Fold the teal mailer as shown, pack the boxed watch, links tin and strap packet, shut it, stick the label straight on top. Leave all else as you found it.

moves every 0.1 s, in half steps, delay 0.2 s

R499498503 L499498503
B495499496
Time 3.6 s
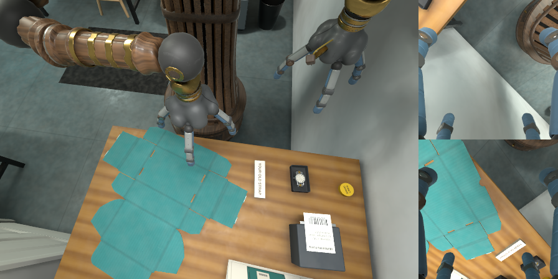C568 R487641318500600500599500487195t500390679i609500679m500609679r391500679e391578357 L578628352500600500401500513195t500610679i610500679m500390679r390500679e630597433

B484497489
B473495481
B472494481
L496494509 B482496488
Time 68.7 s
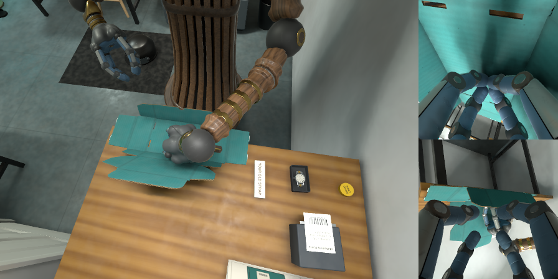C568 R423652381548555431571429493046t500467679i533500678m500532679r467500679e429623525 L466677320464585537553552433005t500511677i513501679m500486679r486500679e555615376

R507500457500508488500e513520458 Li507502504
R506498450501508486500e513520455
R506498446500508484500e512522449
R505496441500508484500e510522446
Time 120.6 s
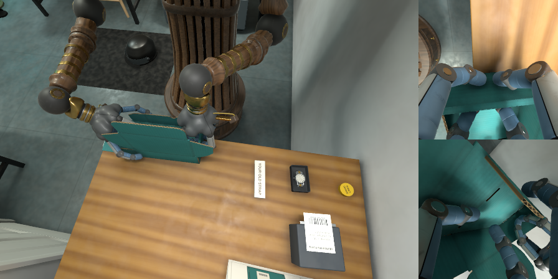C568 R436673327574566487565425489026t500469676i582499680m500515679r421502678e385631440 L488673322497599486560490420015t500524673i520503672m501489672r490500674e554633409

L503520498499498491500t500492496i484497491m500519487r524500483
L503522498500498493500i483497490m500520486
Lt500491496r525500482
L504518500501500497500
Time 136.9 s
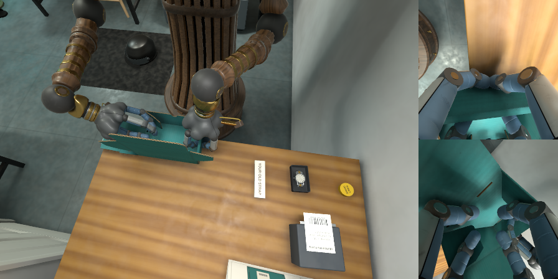C568 R441670326572568489568427490046t500467679i533500679m500532679r467500679e385630438 L489675320488598487560497420011t500514673i512504672m499484671r485498672e554634412

Rt500502500i501500501m500499501r499500501
R501498502510508497500t500508500i492500500m500493500r508500500
R501498502519518493500t500512500i487500499m500488500r514500499
R501500502524522490500t500513500i485500499m500487500r515500499
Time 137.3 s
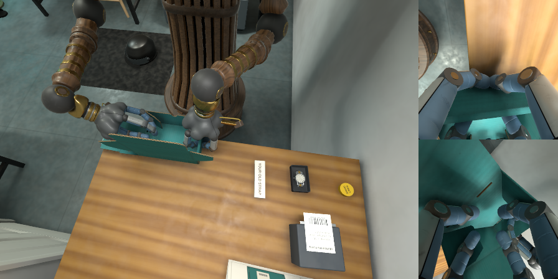C568 R441670326572568489567427488045t500468679i534500680m500532679r466500680e385630438 L489675320488598487560497420011t500514673i512504672m498484671r485498672e554634412

R501500502526522492500t500513500i486500499m500487500r514500499
R501500502526522492500t500505498i493500497m500493497r508500497
R501500502524522490500t500513493i481500489m500481489r519500489e496498498
R502500503526522489500t500520487i471500481m500471481r529500481 Lr509514495
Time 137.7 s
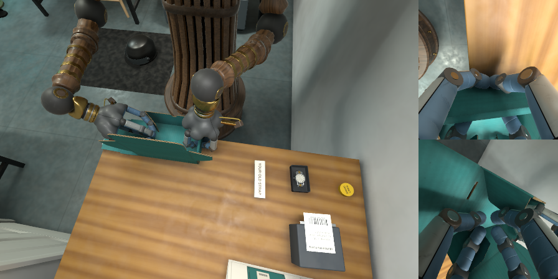C568 R441670327575565490559427464015t500484679i517500679m500518680r483500679e387631438 L489675320488598487560496420011t500514673i512504672m498484671r484498672e554634412

R499500503527522491500t500521487i471500481m500471480r529500480
R502500503524522490500t500515492i479500488m500479487r521500487
R504498502524522490500t500509495i488500493m500487493r512500493
R511498503524520490500t500502498i497500498m499496498r503499498
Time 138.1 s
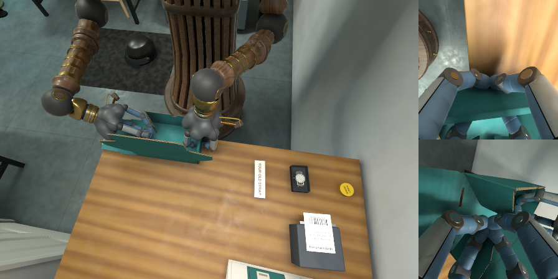C568 R441670327578562490545433441002t500489676i509500675m500510675r491500675e387631438 L489675320488598487560496420011t500514673i512504672m498484671r484498672e554634412

R521500500521518492500t500498500i504500501m499502501r497499501
R537500497514512496500m499502501
R553500495506506499500
R559500494t500497502i505500503m500504502r495500503
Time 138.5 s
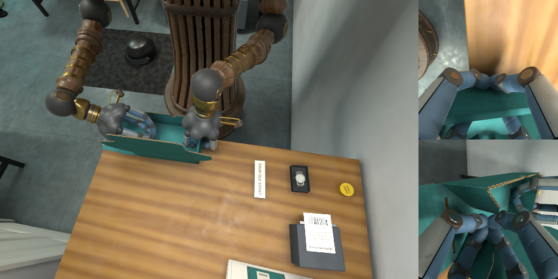C568 R445670327580559488531442425007t500486677i511499676m500512677r488499676e390632439 L489675320488598487559496420011t500514673i512504672m498484671r484498672e554634412

R561500494t500499500i502500501m500500499r499500501
R559502494t500506496i491500495m500490494r509500495
R557508495t500509495i487500492m500487492r513501492
R556514493t500508496i488500493m500488494r512501493
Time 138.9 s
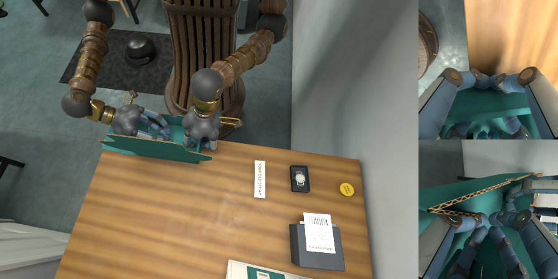C568 R457670325580559488530443423010t500485678i515500678m499514677r486499678e393633437 L489675320488598487559496420011t500514673i512504672m498484671r484498672e554634412

R556518493t500508496i489501493m501489494r512501493e504496484
R547518493
R535520496t500510494i485501491m500485491r515501490 Li484491490m510509494
R527518498
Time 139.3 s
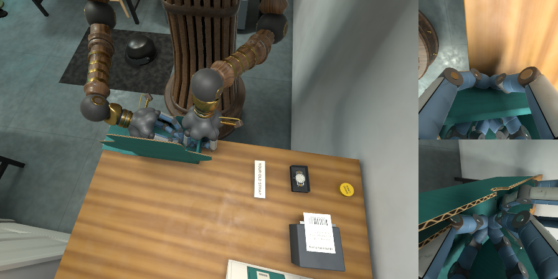C568 R470674323580559489531444423002t500488676i511500675m500510675r489499676e395632434 L489675320488598487559496420011t500514673i512504672m498483671r484498672e554634412

R518518499t500507496i489500494m500489494r512501493
R512512500
Rt500509495i486500491m500486491r513500491
Rt500511493i483500489m500483489r516500489
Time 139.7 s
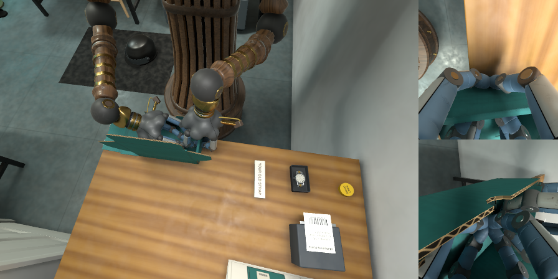C568 R474677322580559488530443424002t500489676i511500676m500510676r491500675e397632433 L489675320488598487559496420011t500514673i512504672m498483671r484498672e554634412

Rt500512492i481500487m499481487r518500487
R504508502t500514491i478500485m499478485r521500485 Lt500501499i498497498m502498499r501506498
Lt500510503i505498500m501495500r495501500
Lt500515505i505496500m502493501r495502500
Lt500516507i505494500m503490504r493503502
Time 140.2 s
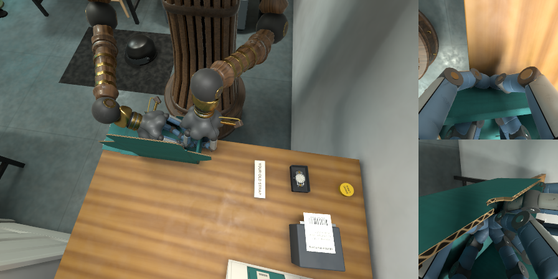C568 R475677322579559487531443424001t500489676i510500675m501510675r492500675e397632433 L489675320488598487559496420013t500516673i512504672m498483670r484498672e554634412

Lt500504503i505493500m502490505r491503504
Ri479500486r520500486 L501500502t500494499i505494500m500497503r490503505
Lt500490497i506496501m499502501
hold
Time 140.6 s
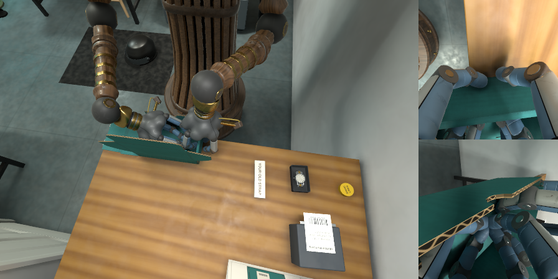C568 R475677322579559487531443424001t500489676i510500675m501510675r492500675e397632433 L489676320488598487559497420038t500531680i518501672m501473673r477500673e554634412

Rm499479486 Li511507505m498508497r508497497
Rr519500486 Lt500499499i511508505m498510496r508497497
Rt500513492i480500486 Lt500499499i507507503m498511494r506497497
Li499500499r505498498
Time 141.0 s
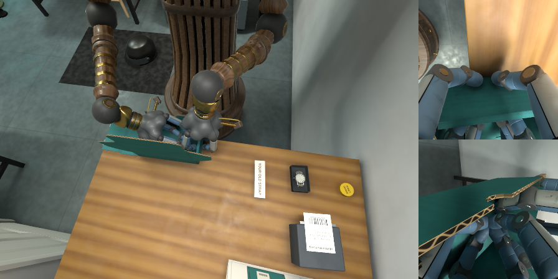C568 R475677322579559487530443424001t500489676i510500675m501510675r492500675e397632433 L489676320487598487559497420027t500521677i525499674m499474675r471501676e554634412

Li496498499m502504497r504498499
L501498502i496498499m504499500r501499500
R505506504r519500487 L501492502501502502500m506494502
R505502504i480500487m499480487 L501484502502502503500i499499499m507490504r498500500
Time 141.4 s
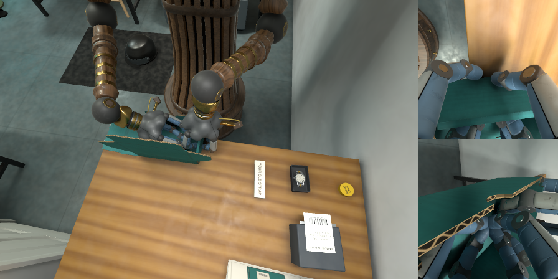C568 R475677322579559487530443424001t500489676i510500675m501510675r492500675e397632433 L488676320488598487559497420019t500520676i529504676m497482671r478499674e554634412

R506500503r518500487 L498480501500502504500m506488504
R506500503i481500487 L498480501500502504500m503490504
R506500503 L499480503501504509500t500498499m498496502r499500501
R509500504t500512492 L501482502502504515500t500496498m495504500
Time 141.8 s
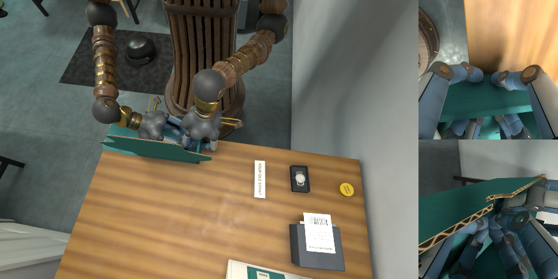C568 R475677322580559488530443424001t500489676i510500675m500510675r491500676e397632433 L488673320485598488559499419032t500522677i527502675m504471675r477499674e555634412

R509500504 L504484502504502519500t500493497m496508498r501500501
R508500502r518500487 L504486502504502519500t500491496m497509497r503501499
R507500500 L503486501503502517500
R507500500 L503486501501504518500
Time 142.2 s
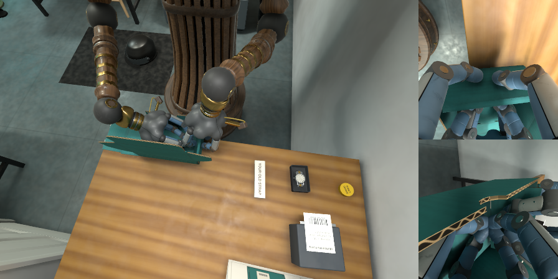C568 R477677322580559488530443424001t500489676i510500675m500510675r491500676e398632433 L488670320476597490557506418032t500522677i527502675m500471676r475498676e555634413

R508502502r519500487 L504486502501504518500
R508502502t500513492 L504486502504504519500
R508502502 L504486502504504519500
R510502501 L504486500502502520500
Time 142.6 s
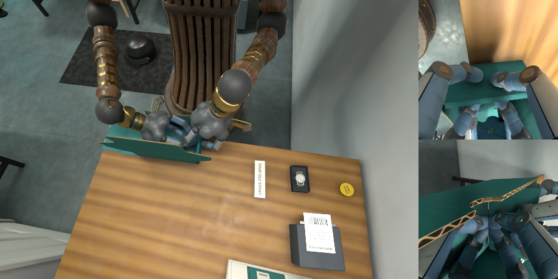C568 R478677322580559488530443424001t500489676i510500675m500510675r491500675e398632432 L489668320463593493554515417025t500519676i527502675m498475675r476498675e555635416

R510500501 L503488501503502521500
R510500501 L504488502503504521500t500503500m502501499r500501499
R508500502r518500487 L504492502504504523500t500505501m502501498
R506500503i482501488m500481488 L504494502503504526500t500506501m503501498r500501499
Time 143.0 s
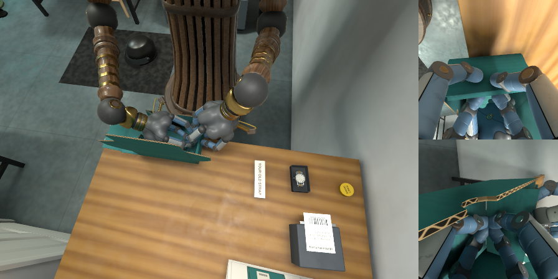C568 R480677322580559488530443423001t500489676i510499675m500510675r491500675e398632431 L489665320449586496549525417022t500518675i527502675m498476674r477498675e555635418

R506500503t500511493i483501489m500483489r517500489 L505496501503504526500t500504501m501500499
R508502502t500505497i492500495m501491495r508500495 L507496500504504528500t500500501m499500500
Rt500499500i501500500m501500500r499499500 L504496500503504526500t500495499i499499500m499499501r500499500
R506502503t500497501i503499501m501503501r497499501 L503498501504504523500t500491498i498499500
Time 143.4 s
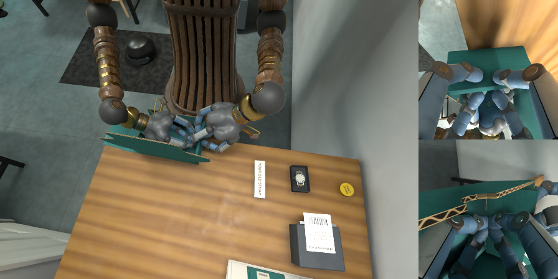C568 R481677321580559488530443423001t500489676i510500675m500510675r491500676e398632431 L490663320435576500541535416028t500524677i528503675m501477672r477499674e555636420

Rr497499501 L504500502504504523500t500487496i497498500
R505504504t500501499i499500499m501499499r500499499 L502500503504504523500t500484494i497498500
Rt500509495i487500492m500487492r511499492 L498498504502502515500t500485492i499500500
Rt500517490i476501484m500476484r522500484 Lt500489492i501501500
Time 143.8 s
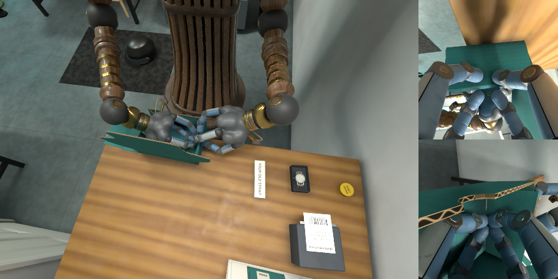C568 R481676321580559488531443424006t500486677i513499676m501512676r489499676e398632431 L491662320422562503532545416025t500521677i527502675m500476673r477498674e557636420

R504504502t500520487i471501479m499472480r526500480 Lt500498495
Rr526500481 Lt500510501
Rt500519488i473501481r526500481 Lt500512505i502500500
Rr525500482 Lt500509506i503499501
